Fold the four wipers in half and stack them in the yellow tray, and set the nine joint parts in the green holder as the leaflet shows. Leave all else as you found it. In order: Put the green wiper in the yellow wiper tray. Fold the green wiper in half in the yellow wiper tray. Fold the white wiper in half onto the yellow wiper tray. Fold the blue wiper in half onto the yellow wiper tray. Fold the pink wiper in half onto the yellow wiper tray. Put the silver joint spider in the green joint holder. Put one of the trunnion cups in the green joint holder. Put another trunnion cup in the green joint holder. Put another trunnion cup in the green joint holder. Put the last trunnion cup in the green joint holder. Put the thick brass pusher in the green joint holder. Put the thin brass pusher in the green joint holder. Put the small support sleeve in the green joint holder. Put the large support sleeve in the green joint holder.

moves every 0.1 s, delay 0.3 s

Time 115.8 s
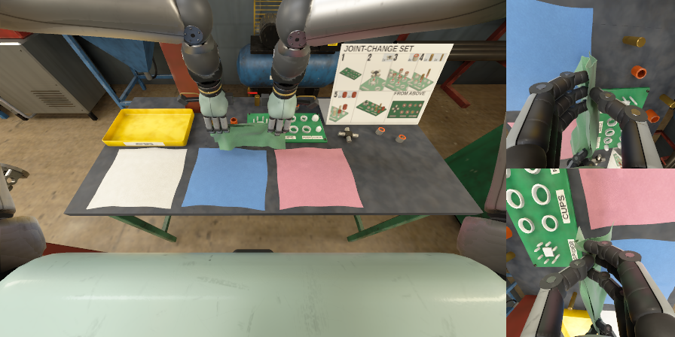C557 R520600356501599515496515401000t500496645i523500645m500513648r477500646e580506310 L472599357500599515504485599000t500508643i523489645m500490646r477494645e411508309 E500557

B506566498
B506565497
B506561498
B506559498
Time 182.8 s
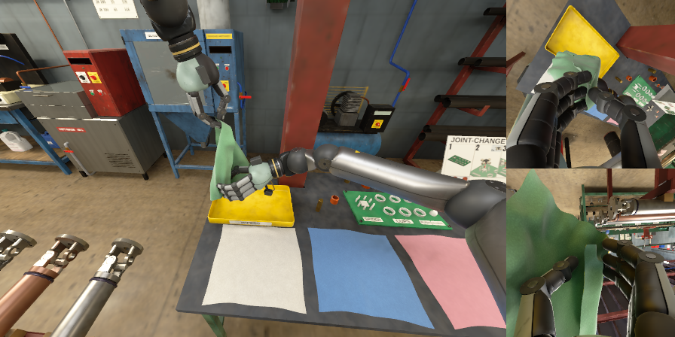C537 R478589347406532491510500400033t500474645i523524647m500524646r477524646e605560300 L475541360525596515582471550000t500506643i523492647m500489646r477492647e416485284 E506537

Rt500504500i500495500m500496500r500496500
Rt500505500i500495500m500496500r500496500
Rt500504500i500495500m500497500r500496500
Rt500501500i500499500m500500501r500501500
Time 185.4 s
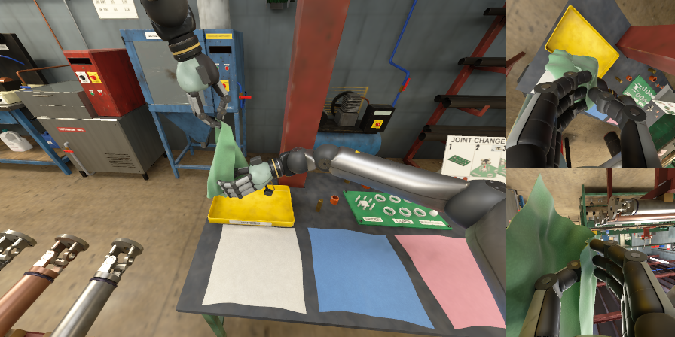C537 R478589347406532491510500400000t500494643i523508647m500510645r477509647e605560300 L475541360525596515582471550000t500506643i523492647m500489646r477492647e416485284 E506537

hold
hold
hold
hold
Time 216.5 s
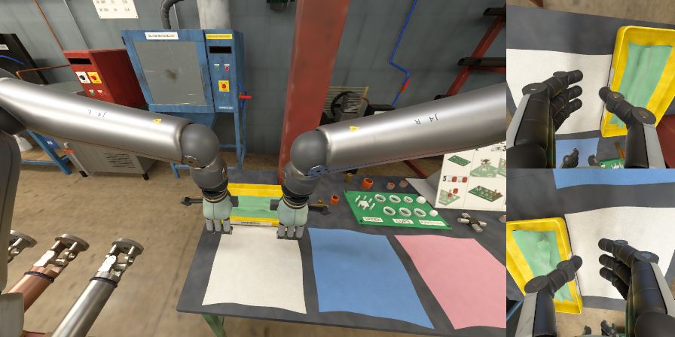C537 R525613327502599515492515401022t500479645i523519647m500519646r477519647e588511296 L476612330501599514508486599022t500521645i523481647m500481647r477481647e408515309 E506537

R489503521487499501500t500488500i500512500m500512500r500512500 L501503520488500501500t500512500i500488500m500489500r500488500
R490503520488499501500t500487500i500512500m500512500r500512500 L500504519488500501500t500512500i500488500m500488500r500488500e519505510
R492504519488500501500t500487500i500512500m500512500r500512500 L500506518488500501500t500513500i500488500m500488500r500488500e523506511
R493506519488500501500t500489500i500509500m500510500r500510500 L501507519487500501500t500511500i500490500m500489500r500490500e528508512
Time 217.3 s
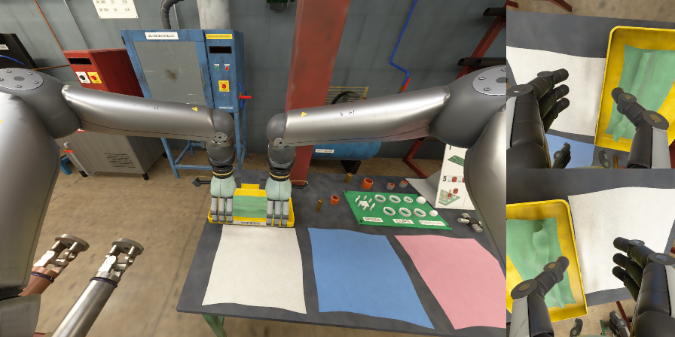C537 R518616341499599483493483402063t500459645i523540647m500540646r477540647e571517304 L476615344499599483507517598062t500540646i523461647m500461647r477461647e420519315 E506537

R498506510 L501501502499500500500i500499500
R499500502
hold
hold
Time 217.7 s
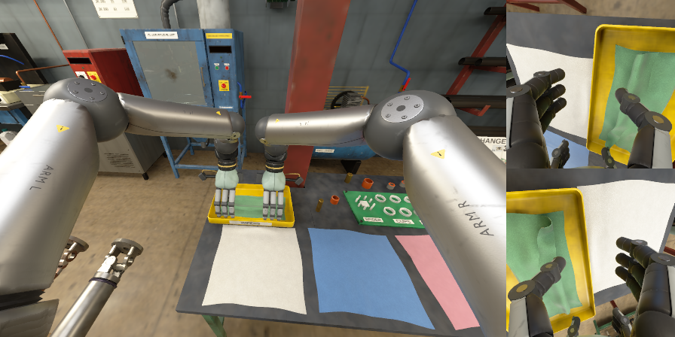C537 R516620350497594466493466406069t500456645i523542647m500542646r477543647e552526308 L477618351498595469507531595069t500544646i523458647m500457647r477458647e433523319 E506537

hold
hold
R501500499
L500500499
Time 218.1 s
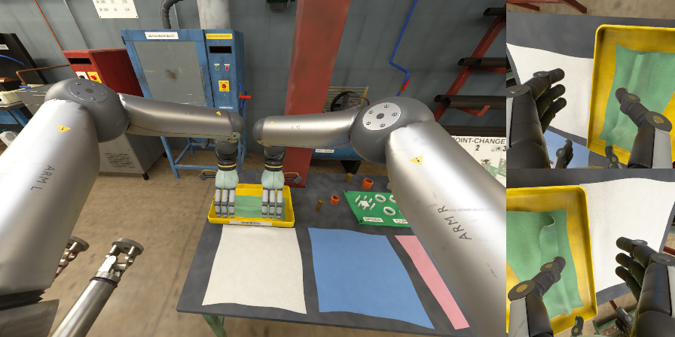C537 R516620351497594465493465406069t500456645i523542647m500542646r477543647e550527309 L477618351498595469507531595069t500544646i523457647m500457647r477458647e433523319 E506537

R501500498
L501499499
hold
hold
R501500499499501502500t500496500i500504500m500504500r500503500 L499500501499500499500t500504500i500496500m500496500r500496500
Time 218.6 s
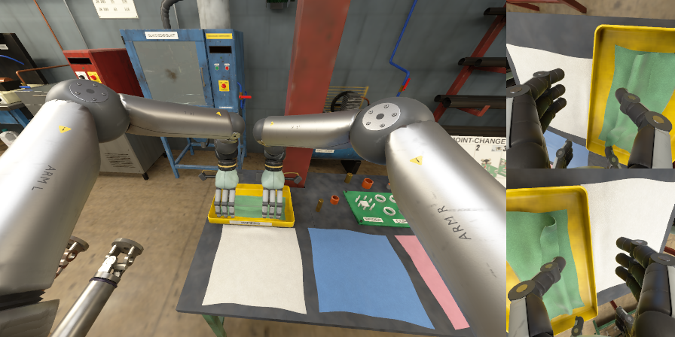C537 R516621351497594465493465406069t500456645i523542647m500542646r477543647e551527309 L477619351498595469507531595069t500544646i523457647m500457647r477458647e433523319 E506537

R501500499499501503500t500493500i500508500m500507500r500507500 L497502504498499498500t500508500i500493500m500493500r500492500
R500503500499502505500t500490500i500510500m500510500r500510500 L496505506497498496500t500511500i500490500m500490500r500489500
R500505501498502506500t500488500i500511500m500511500r500511500 L496506507496498495500t500512500i500489500m500489500r500488500
R501507501498502506500t500490500i500509500m500510500r500509500 L497508507495498494500t500510500i500491500m500491500r500491500
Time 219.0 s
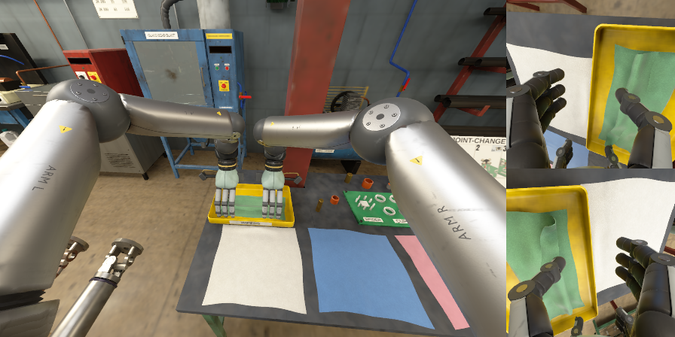C537 R516621351496593465493464407072t500454645i523544647m500544646r477544647e552528309 L476619352499595468507532594072t500545646i523456647m500455647r477456647e433524320 E506537

R501509501498502505500m500506500 L498510506496499495500t500507499
R501510501499502503500 L499511504498499497500
R500510500 L501511502t500502499
R500508499 L500509501500500500500
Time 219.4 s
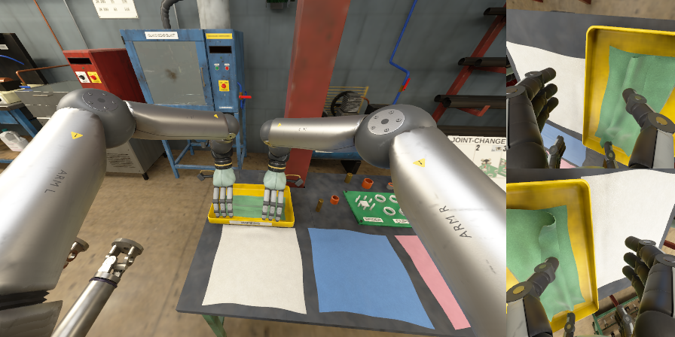C537 R516624352487592463493461408096t500443645i523556647m500556647r477556647e556532310 L475622356507592462507538592096t500557646i523444647m500444647r477444647e434529321 E506537

R500507499 L500507500
L500503499
R501501499
hold
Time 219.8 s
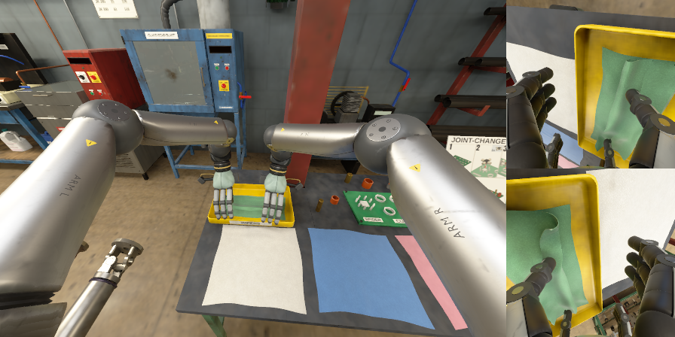C537 R516628352485591462493461408099t500441645i523557647m500557647r477557647e556534311 L475626357509591460507539592099t500559645i523443647m500443647r477443647e435531322 E506537

hold
hold
hold
hold
R500498497
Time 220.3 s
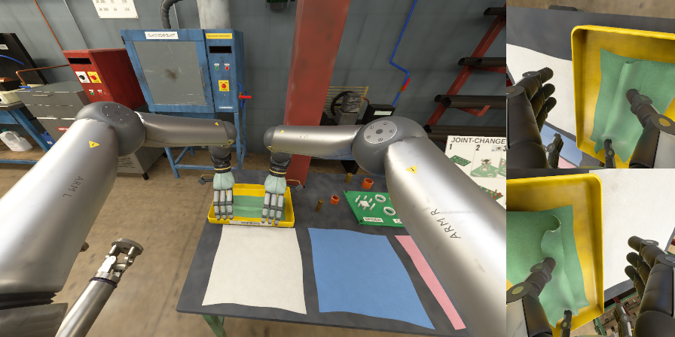C537 R516629353485591462493461408099t500441645i523557647m500557647r477557647e556535311 L475627357509591461507539592099t500560645i523443647m500443647r477443647e435532322 E506537

hold
R501499498
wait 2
R500501498 L501501498
R500503499 L501503497
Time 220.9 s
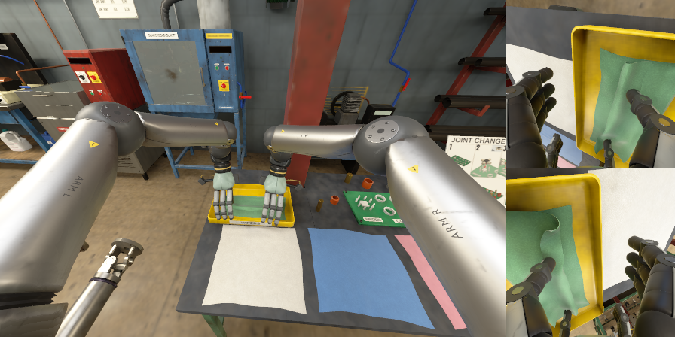C537 R516628353485591462493461408099t500441645i523557647m500557647r477557647e556535311 L475627357509591461507539592099t500560645i523443647m500443647r477443647e435532322 E506537

R500504499 L500504497
R501504499 L500504497
R501504498 L500504498
R500503498 L500504498
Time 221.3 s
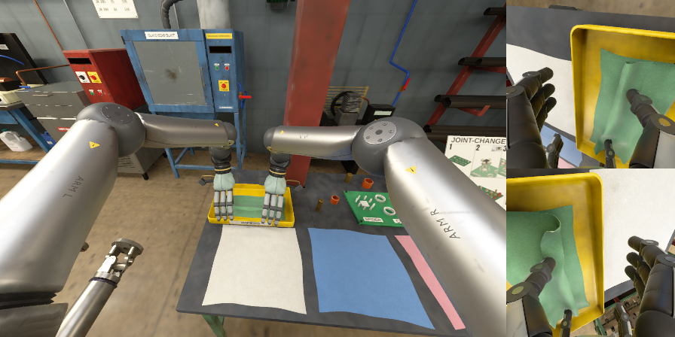C537 R516630353485591462493461408099t500441645i523557647m500557647r477557647e555535311 L475628357509591461507539592099t500560645i523443647m500443647r477442647e434533323 E506537

R500502498
L500501498
hold
Rt500499500
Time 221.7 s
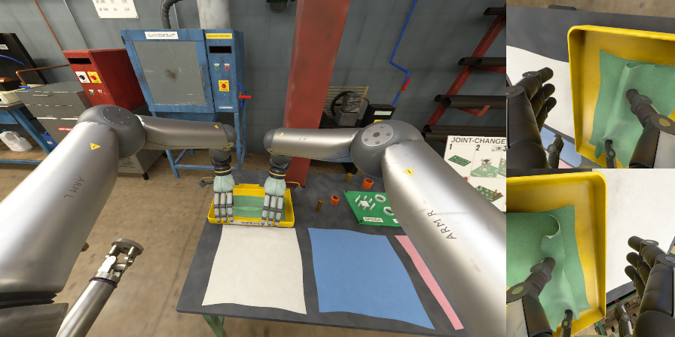C537 R516631353485591462493461408099t500441645i523557647m500557647r477557647e555536312 L475630357509592461507539592099t500559645i523443647m500443647r477442647e434534323 E506537

hold
R500500496 L500501496
R500501494t500498499 L500501493
R501501493 L500501491
R500501491 L500501491
R500501491 L500501492t500500501
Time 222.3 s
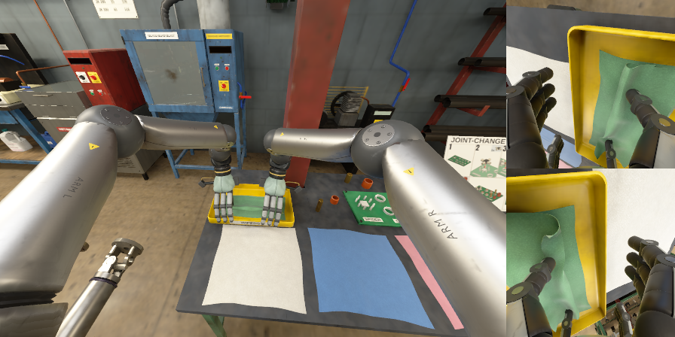C537 R515631353485592463493461408099t500440645i523557647m500557647r477557647e557536312 L475630356509592461507538592100t500560645i523443647m500443647r477442647e432533323 E506537

R501500492 L500501492
R501500492t500501501 L500501492
R500500492 L499501492
R500500492t500502501 L499501491
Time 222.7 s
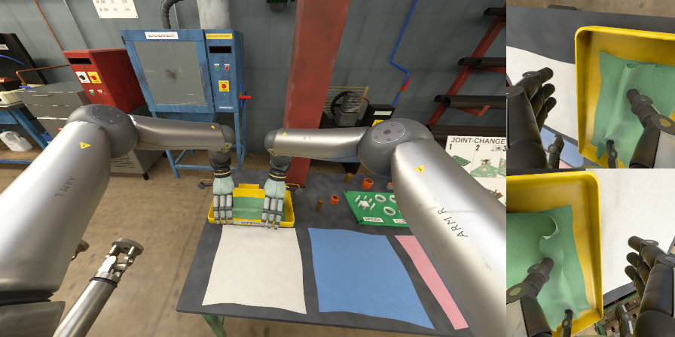C537 R515631351485592463493462408101t500439644i523557647m500557647r477557647e559536312 L475630354509592462507538592100t500560645i523443647m500443647r477442647e430533322 E506537

R500501492 L499501491
R500501492 L500501492
R500500492 L500501492t500498501
Lt500498500
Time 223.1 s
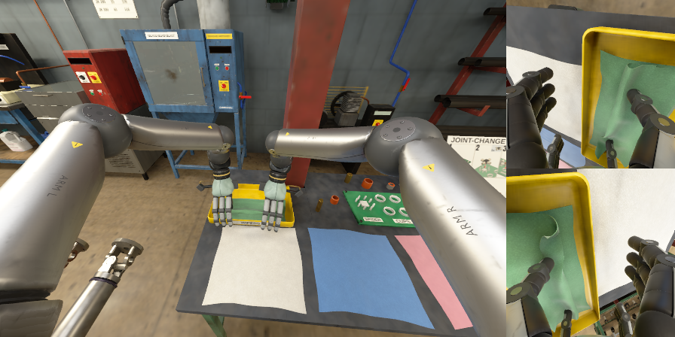C537 R515631348485592463493462408100t500440645i523557647m500557647r477557647e562535311 L475630351509592462507538592101t500561645i523443647m500443647r477442647e427533322 E506537

hold
hold
R501501501t500501500 L500501500
R501501503 L500501503
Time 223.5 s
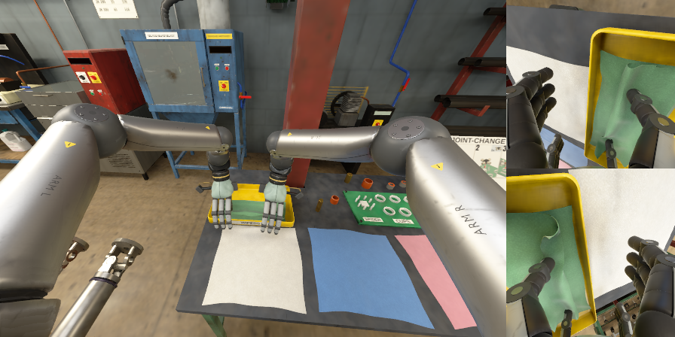C537 R515631346485592463493461408100t500440645i523557647m500557647r477557647e564535311 L474630350509592462507538592100t500560645i523443647m500443647r477442647e426533322 E506537

R501500505 L501501505
R501500506 L501501506
R501501506 L501501505t500502500
R501500505t500498500 L501501505t500503500
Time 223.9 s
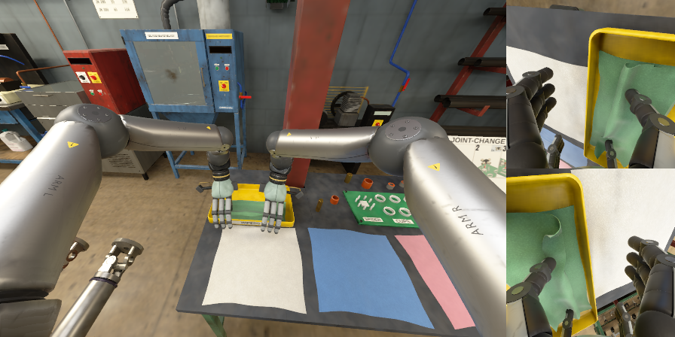C537 R515631347485592463493461408098t500442645i523557647m500557647r477557647e562535312 L474630351509592461507538592098t500558645i523443647m500443647r477442647e428533322 E506537

R501500505 L500501505
R501500506t500497500 L500501505t500504500
R500500506 L501501506t500505499
R500501505t500497500 L501501506
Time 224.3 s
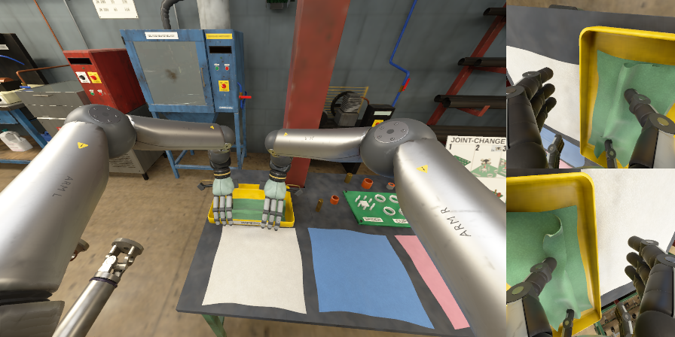C537 R515631350485591462493461408097t500442645i523557647m500557647r477557647e559536312 L475630354509592461507538592097t500557645i523443647m500443647r477442647e430533323 E506537

R501501505t500497500 L501501505t500505499
R501500505t500496500 L501501505
R501500503 Lt500504499
R501499501 L500500501t500504499
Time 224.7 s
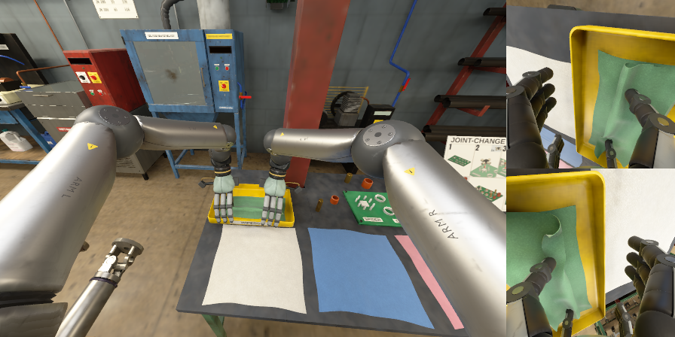C537 R516631353485591462493461408098t500442645i523557647m500557647r477557647e555537312 L475630357509592461507538592098t500559645i523443647m500443647r477442647e434534323 E506537

R501499500t500497499 L500499501
R501498501 L500498501
R502498498 L500498497
R503499493 L498498494t500502500
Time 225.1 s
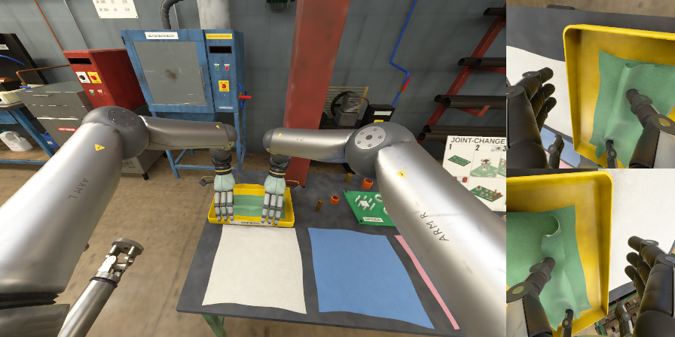C537 R516631355485592463493461408100t500440645i523557647m500557647r477557647e553537312 L475630359509592461507538592100t500560645i523443647m500443647r477442647e435534323 E506537

R504499490t500501500 L497498492
R505499490t500502500 L497499491t500499501
R504499491 L497499491t500497501
R504499492 L498499492
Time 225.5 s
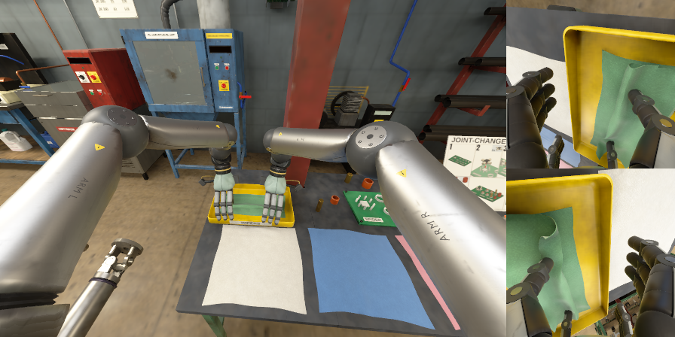C537 R516631354485591462493461408102t500438645i523557647m500557647r477557647e556536311 L474629358509592461507539592103t500563644i523443647m500443647r477442647e434533323 E506537

R504499491 L497499492
R505500491 L497500492
R504499491 L497499492
R504499492 L498499492
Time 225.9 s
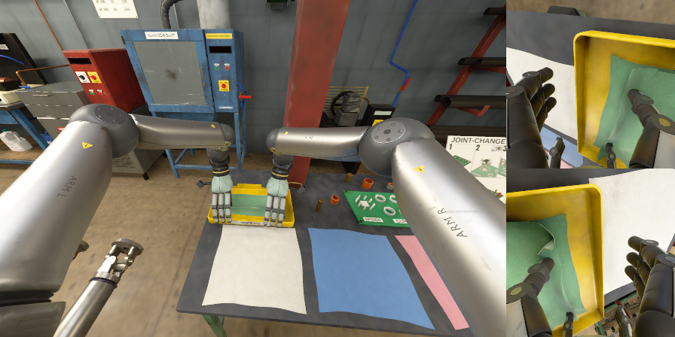C537 R518631351485591462493461408100t500439645i523557647m500557647r477557647e561535311 L473629355509592461507539592101t500561645i523443647m500443647r477442647e430533322 E506537

R504499491 L497499492
R504499491 L497499492
R504499492 L497499492
R504499492 L498499492
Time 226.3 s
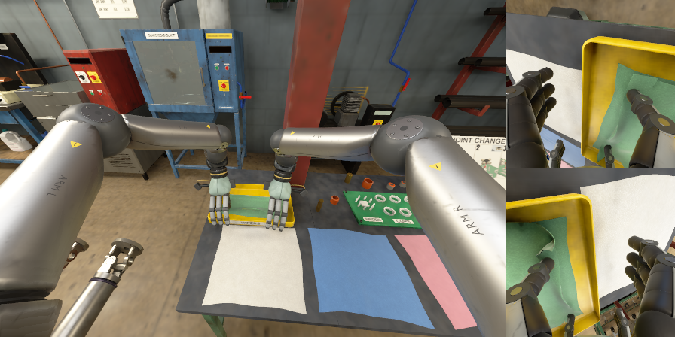C537 R520631348485591462493461408100t500440645i523557647m500557647r477557647e564534311 L472629352509592461507539592100t500560645i523443647m500443647r477442647e427532322 E506537

R504499491 L498499492
R504499491 L497499492
R504500492 L497499492
R504500492 L497499493
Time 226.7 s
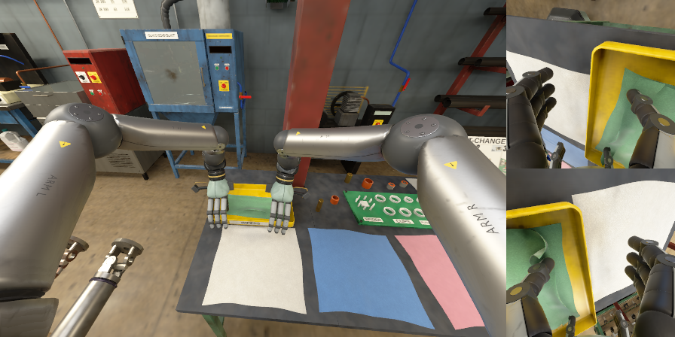C537 R521631345485591462493461408100t500440645i523557647m500557647r477557647e569534310 L471629349509592461507539592100t500560645i523443647m500443647r477442647e423532321 E506537

R504499491 L497499492
R504499492 L498499493
R502499495 L499499495
hold
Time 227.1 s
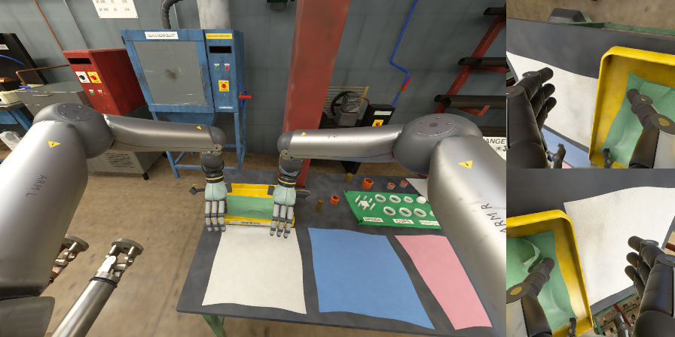C537 R523631341485591462493461408100t500440645i523557647m500557647r477557647e574533309 L469629346509592461507539592100t500560645i523443647m500443647r477442647e419532320 E506537

hold
hold
R501493499 L500494498t500496500i500502500m500502500r500502500
R502487499 L500488497t500493500i500506500m500506500r500506500
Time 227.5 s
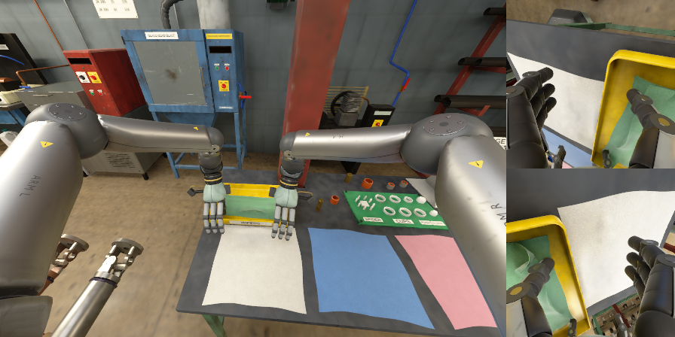C537 R523631340485591462493461408100t500440645i523557647m500557647r477557647e575533309 L469629345509591461507539592100t500560645i523443647m500443647r477442647e418532319 E506537

R502482499 L500483494t500490500i500509500m500509500r500509500
R503482500 L500480491501500500500t500490500i500511500m500511500r500511500
R504486503 L501481487504500501500t500492500i500511500m500511500r500511500
R505492505 L501484483507500502500t500494500i500511500m500511500r500511500e485487490
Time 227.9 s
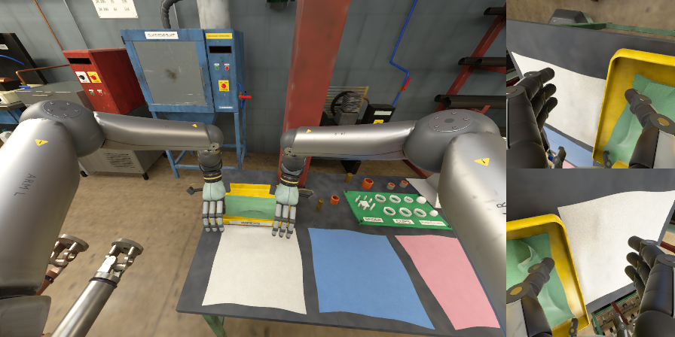C537 R524626340485591462493461408100t500440645i523557647m500557647r477557647e575530308 L468625344509592461507539592090t500555645i523448647m500447647r477447647e417529318 E506537

R505495508 L502486479509501502500t500494500i500511500m500511500r500511500e483487488
R506496510 L502487476509501501500t500493500i500512500m500512500r500511500e483489488
R506498510 L502489474508500501500t500492500i500512500m500512500r500512500
R505499510 L502491474508500502500t500491500i500505500m500505500r500505500
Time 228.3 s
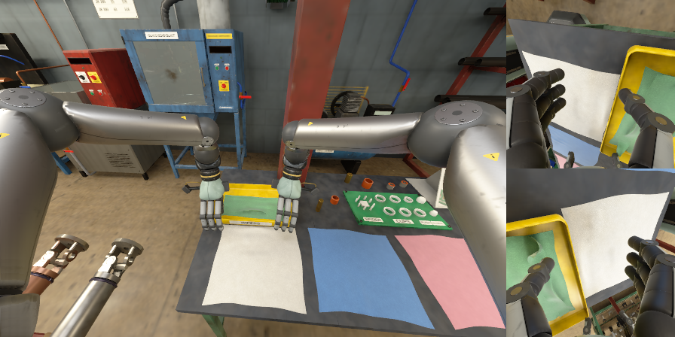C537 R526622343485591462493461408100t500440645i523557647m500557647r477557647e574528308 L469618337507595470507530595070t500548645i523460647m500460647r477460647e410524314 E506537

R505500510 L503492475509501502500t500490500i500505500m500505500r500505500
R505501510 L503493475509501502500t500489500
R505504510 L503494475509500502500t500498499i500503499m500503499r500503499
R504505509 L503495474508500502500t500495499i500504499m500504499r500505499
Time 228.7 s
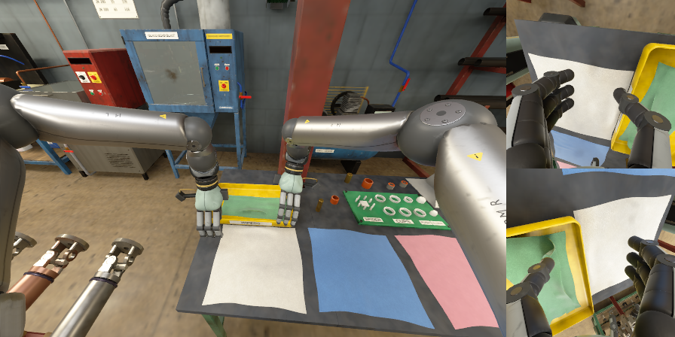C537 R528621348485591462493461408100t500440645i523557647m500557647r477557647e570528309 L469615327504598483507517598051t500539645i523470647m500470647r477469647e403520309 E506537

R503506507 L504495474508500502500t500498500i500500499m500501500r500501500
R502508504 L505497476509500501500t500498500i500501500
R501511501 L506498477509500501500t500494499i500502500m500502500r500502500e506490499
R501514499 L506498479508500500500t500498500i500499500m500499500r500499500e508490499
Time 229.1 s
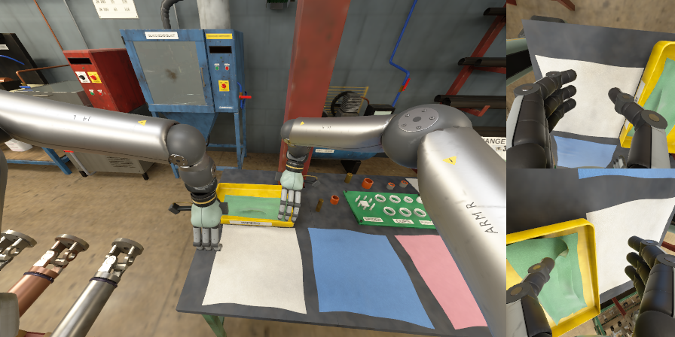C537 R530623353485591462493461408100t500440645i523557647m500557647r477557647e565530310 L470613316501600496507504600042t500533645i523473646m500473646r477473646e401517306 E506537

R501512499 L506499484506500500500t500498500
R500510499 L504499488504500499500
R500505499 L502499493
R500501498
